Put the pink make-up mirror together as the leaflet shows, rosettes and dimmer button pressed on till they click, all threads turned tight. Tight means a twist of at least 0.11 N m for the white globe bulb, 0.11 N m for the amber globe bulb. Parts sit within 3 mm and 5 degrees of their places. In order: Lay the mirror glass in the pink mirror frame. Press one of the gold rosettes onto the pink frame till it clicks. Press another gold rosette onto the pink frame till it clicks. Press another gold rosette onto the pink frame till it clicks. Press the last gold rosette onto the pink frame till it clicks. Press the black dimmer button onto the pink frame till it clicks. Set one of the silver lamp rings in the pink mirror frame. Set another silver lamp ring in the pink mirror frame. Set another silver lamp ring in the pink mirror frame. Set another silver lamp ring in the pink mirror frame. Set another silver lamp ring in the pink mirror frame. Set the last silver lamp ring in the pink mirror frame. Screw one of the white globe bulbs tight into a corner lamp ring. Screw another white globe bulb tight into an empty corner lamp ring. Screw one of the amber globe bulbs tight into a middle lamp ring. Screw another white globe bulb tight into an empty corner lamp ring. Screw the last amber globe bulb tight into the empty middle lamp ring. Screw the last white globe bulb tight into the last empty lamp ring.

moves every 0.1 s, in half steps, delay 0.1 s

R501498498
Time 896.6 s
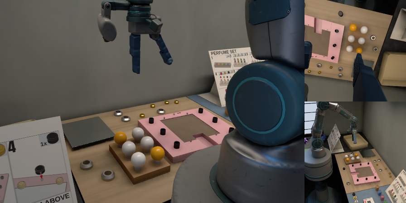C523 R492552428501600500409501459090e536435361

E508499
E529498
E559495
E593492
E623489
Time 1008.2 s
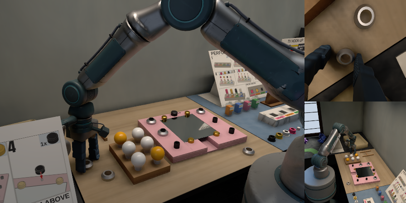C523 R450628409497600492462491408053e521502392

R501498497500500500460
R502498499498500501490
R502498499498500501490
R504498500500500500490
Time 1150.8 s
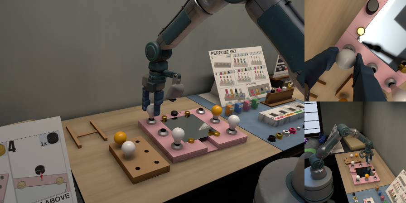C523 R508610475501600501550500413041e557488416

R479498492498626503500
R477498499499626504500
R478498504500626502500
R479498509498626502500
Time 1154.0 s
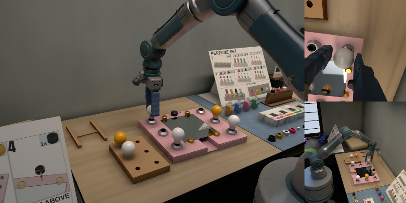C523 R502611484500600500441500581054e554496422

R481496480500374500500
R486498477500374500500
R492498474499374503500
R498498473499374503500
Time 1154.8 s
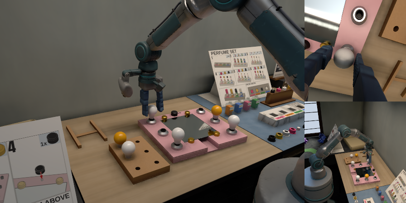C523 R500611475500600500426500433054e553492417

R525498485500374500500
R529498490500374500500
R530498494500374500500
R531498501500374500500
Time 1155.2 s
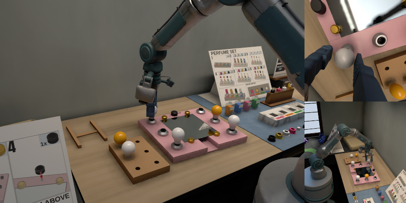C523 R506611473500600500518500402054e556489416

R528498508500374500500
R526496512500374500500
R522496517500374500500
R518496522501374501500
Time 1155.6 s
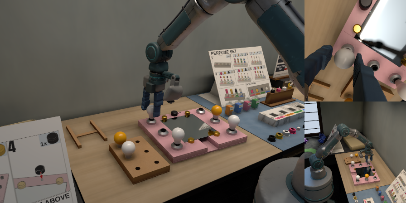C523 R510611476500600500588500452054e558488417

R512498524503374500500
R506498526502380499500
R499496518502404500500
R495498512500434500480
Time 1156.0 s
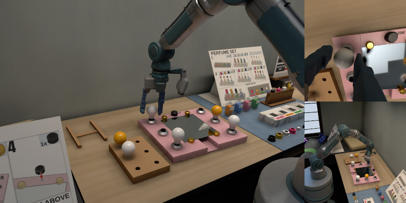C523 R511611480500600500598500521054e559490419

R495498503500466500500
hold
hold
hold
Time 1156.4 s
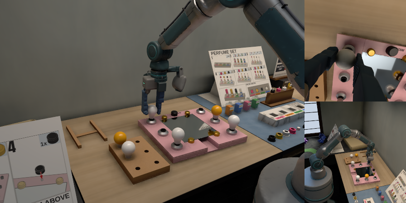C523 R510611481500600500594500535042e558490420

hold
R503496497502508501500
R504496491500550500490
R505496480500596500500
R502496476500620500500
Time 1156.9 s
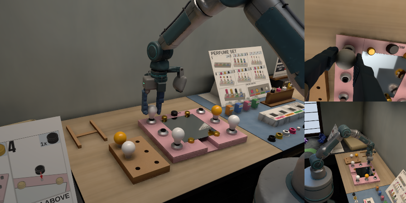C523 R510611480500600500599500513041e558489418

R497496476498626500500
R489496478496626501500
R487496480496626502500
R482496486498626501500
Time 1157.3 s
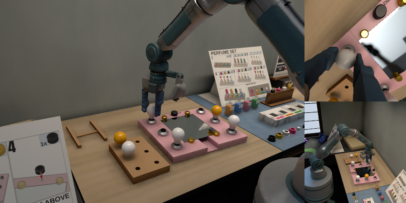C523 R508611475501600501564500424041e557488416

R479496490499626502500
R478496495499626502500
R477496500500626502500
R478496505500626502500
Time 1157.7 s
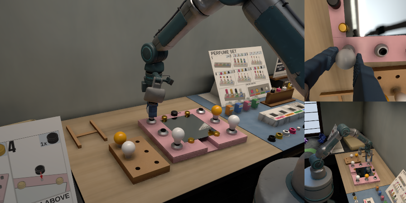C523 R504611474502600500491501400041e555490416

R480496512501626504500
R483496516502626504500
R487496520500626503500
R492496522500624503500
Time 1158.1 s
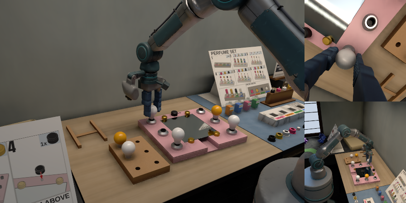C523 R501612476501600500417501445041e553493418

R496496525502624501500
R502496525502626501500
R507496524502626500500
R512496522502626500500
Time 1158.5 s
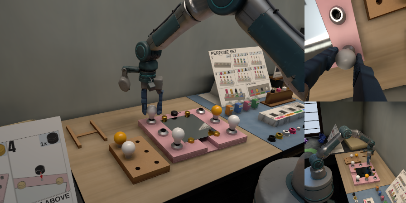C523 R500612481500600499409501541041e553496421

R518496521502626499500
R522496516502626499500
R525496511501626498500
R527496505501626498500
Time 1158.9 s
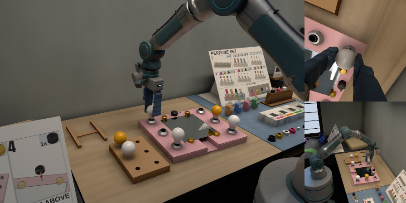C523 R504612484499600499475500597041e555495422

R525496500501618498500
R518496499500576498500
R510496498500530498500
R504496501
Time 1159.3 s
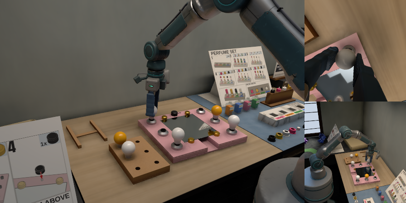C523 R507612484499600500530500595041e557493422

hold
R504496501500500500512
hold
hold
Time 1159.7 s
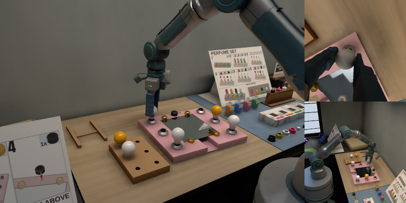C523 R507612484500600500531500595046e557494422

hold
R500498500500490500500
R492498502500450500500
R483498505500404500500
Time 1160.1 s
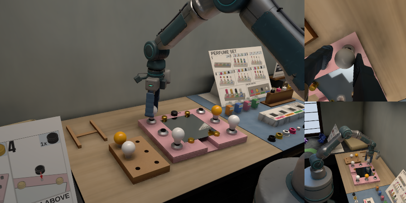C523 R506612485500600500518500598054e556494422

R478498502500378500500
R476496495502374500500
R479496486501374502500
R480496481501374503500
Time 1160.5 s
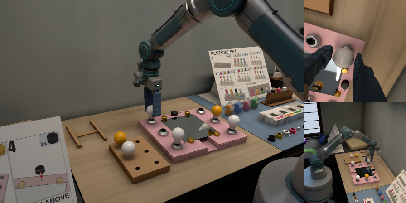C523 R501612484500600500436500577054e553496422

R486498476500374500500
R491498474500374500500
R496496471501374502500
R502496471500374502500
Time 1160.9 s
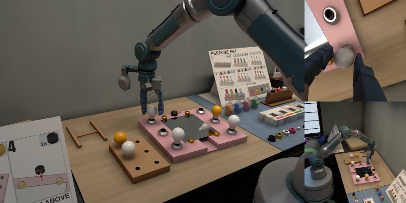C523 R499612480500600500400500498054e552495419

R511496472500374500500
R516498475500374500500
R520496479500374500500
R524496484500374500500
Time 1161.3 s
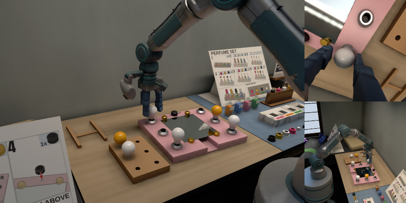C523 R501612475500600501439500421054e554491416

R529498488500374500500
R530498493500374500500
R531498500500374500500
R528498507500374498500
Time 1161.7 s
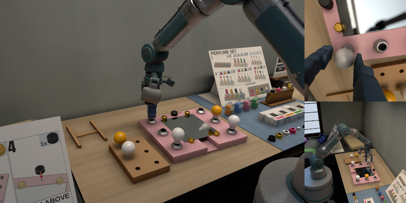C523 R506612473500600500524500403054e557488416

R526496513500374500500
R523496516500374500500
R519496521500374500500
R514498522502378499500
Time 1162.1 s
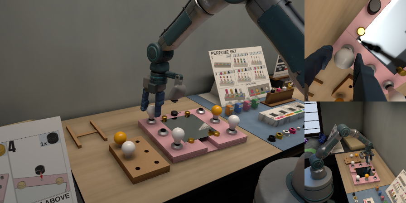C523 R511612477500600499595500468054e559488418

R504498518502404499500
R499498513502434502480
R496498506500466502500
hold
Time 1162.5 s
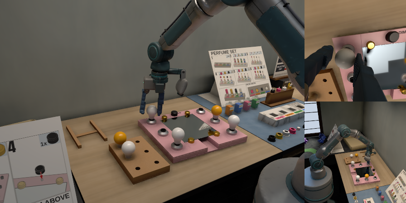C523 R510612479500600500600500509042e559490419

hold
R504496498502510500500
R503496490500550498500
R499498482500594500490
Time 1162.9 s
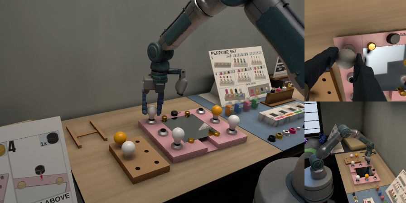C523 R510612479500600500600500496041e558489419

R495498478500620500500
R491498478498624500500
R487498482496624502500
R483498485497624503500
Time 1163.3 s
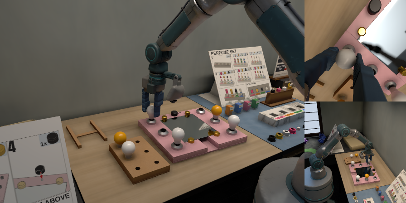C523 R508612475500600501562500422041e557488416

R480498489497624500500
R478498494497624501500
R479498501498624501500
R480498506498624502500
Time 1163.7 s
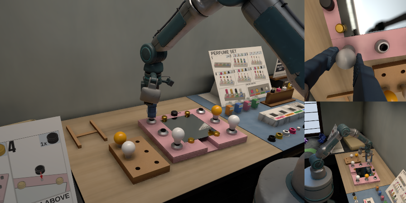C523 R503612474502600500469501405041e555490416

R482498510498624502500
R483498515500624504500
R487498520501624504500
R492498522500624503500
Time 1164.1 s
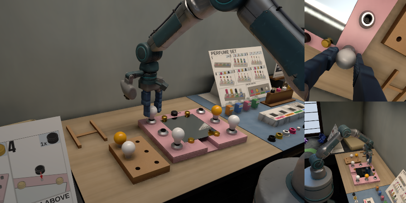C523 R500612477501600499411501454041e553493418

R497498523501624503500
R502498523502624501500
R507498522502624500500
R512496522502624500500
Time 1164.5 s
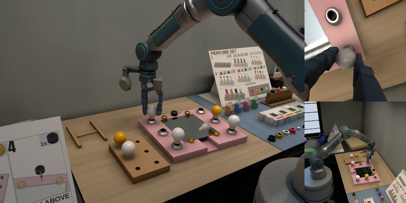C523 R500612481500600499408501540041e553496421

R517496519502624499500
R521496515502622499500
R520496510501610499500
R519496504501598498490
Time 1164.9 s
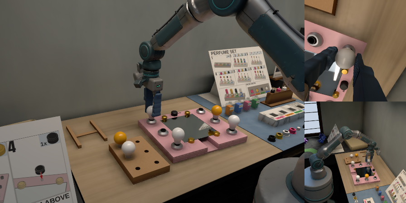C523 R504612484500600499467501594042e555496422

R517496500502590501500
R518496501502588500500
R518496497500588500500
R517496494500582500500
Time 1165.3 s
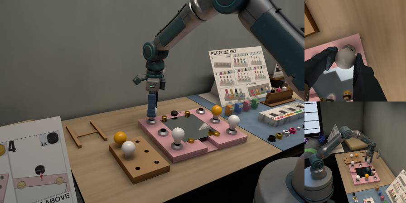C523 R507612484500600500534500594042e556494422

R512496497500556500500
R506494499
hold
hold
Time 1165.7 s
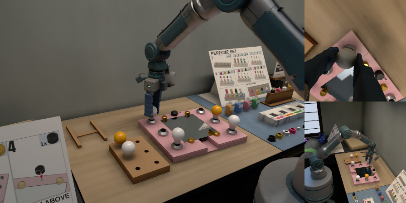C523 R508612483500600499548500588041e557493422

R502494504501502502515
R503494505
hold
hold
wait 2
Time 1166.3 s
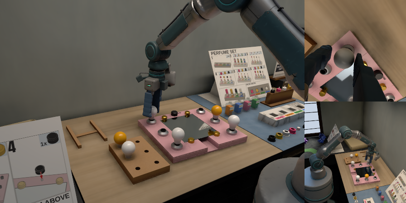C523 R508612484500600500549500587056e557493422

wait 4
R501498497
hold
hold
hold
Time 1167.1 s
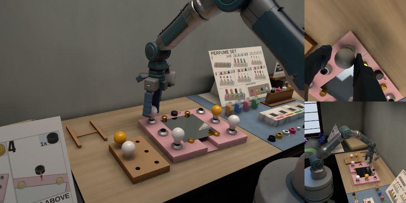C523 R508612484500600500549500587056e557493422

R502466499
R502432499
R500408496500496500500
R497412490500492500506
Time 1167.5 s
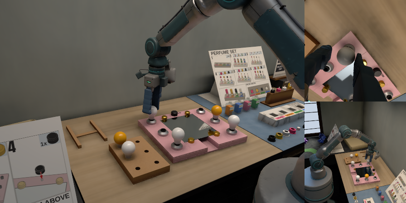C523 R508601484500600500548500587056e559489419

R487428480500478500500
R477446465500462500500
R463468445499442498500
R453484432500428500500
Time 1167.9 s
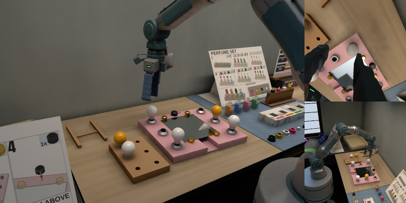C523 R504591479500600500531500595062e560484412

R446494425500420500500
R445496424500418500500
R445498424500418500500
R447498425500418502500
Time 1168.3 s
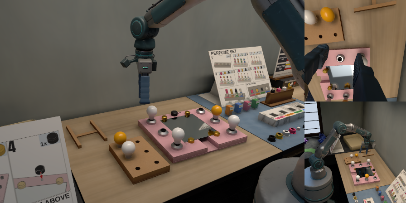C523 R493590464501600500475500597062e555482405

R447498425499418502500
R447496423499418502500
R444496423499418502500
R447498426499420501500
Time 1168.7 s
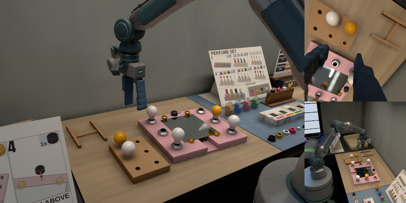C523 R481590449500600501425500566062e550482398

R456510436500430500500
R465524449500446500500
R479548470498466501500
R491562486499484503500
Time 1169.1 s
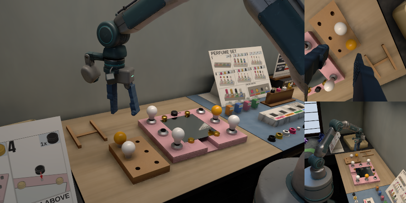C523 R471595436501600501403501525062e544485394

R501560496
R501542498
R503522497
R504506499500500500500
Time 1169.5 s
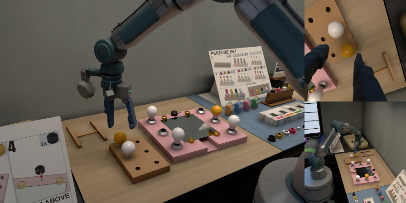C523 R471605436500600500403500523062e541488396

hold
hold
hold
hold
R502518500
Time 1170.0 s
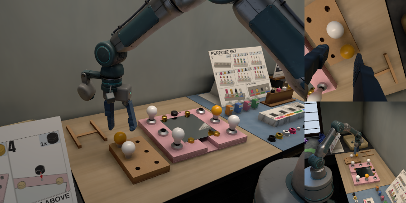C523 R471605436500600500403500523062e541488396

R500536502
R500548502
R502544501
R504536499
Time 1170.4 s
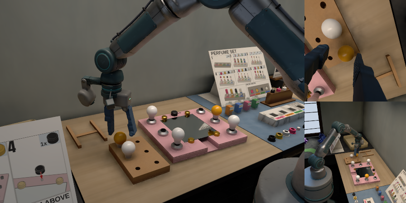C523 R471613436500600500403500523062e538492398

R504526499
R504512499
R506502499
R506498499
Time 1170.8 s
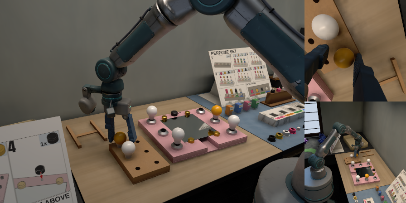C523 R471618436500600500403500522062e537494399

hold
hold
R501496498500500500472
hold
hold
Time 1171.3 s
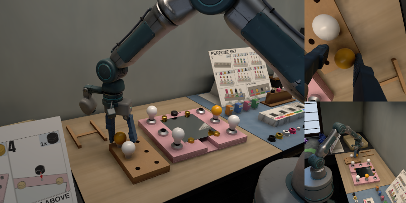C523 R472618436500600500403500523062e537494399

hold
hold
hold
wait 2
R504468499500500500490
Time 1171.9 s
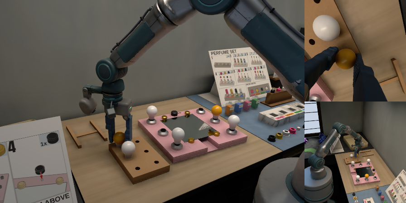C523 R472618436500600500403500522041e537494399

R506442501500496500500
R520436506500478502500
R537454510500458500500
R551472516500440500500
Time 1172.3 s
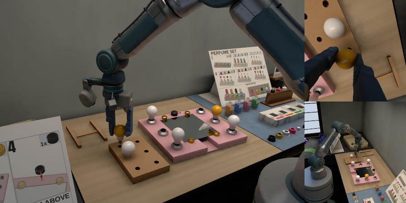C523 R474609437500600500401500513041e542487397

R558482518500428500500
R561488518500424500500
R564488519500422500500
R563488520501422498500
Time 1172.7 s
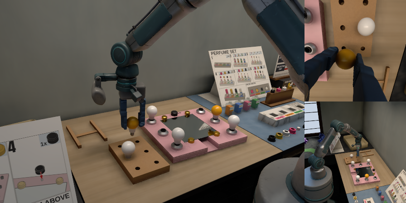C523 R485605441499600500407499463041e550482398

R564488519501422498500
R563488520501422498500
R563488519500422500500
R564488519500422500500
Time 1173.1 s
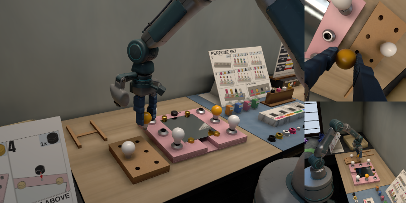C523 R499603445500600500446500416041e557477399

R562488520500422500500
R562488520502422499500
R560490520502424499500
R557494516502432498500
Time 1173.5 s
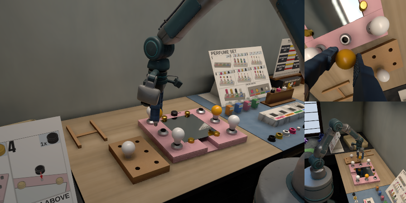C523 R512601449499600500499500400041e564474399

R546502513500444498500
R529514509500466500500
R511524504500486500500
R504520499
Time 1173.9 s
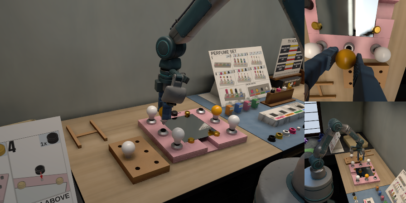C523 R518603451500600500525500403041e566474401

hold
hold
hold
R500500500
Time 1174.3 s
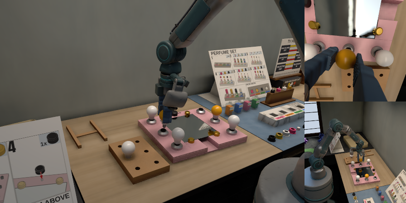C523 R518605451500600500526500403041e566474402

R498504501
R498510499
R500514500
R502516499
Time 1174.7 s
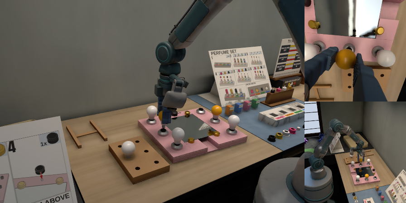C523 R517607451500600500526500403041e564475403

R504514499
R502508499
R502502499
hold
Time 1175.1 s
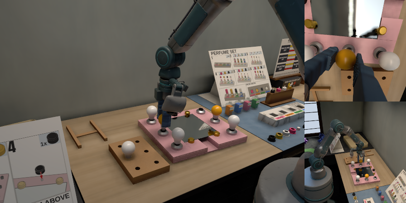C523 R517610451500600500526500403041e563476404

hold
R494498498500550500500
R484498498500598500500
R480498501500624500500
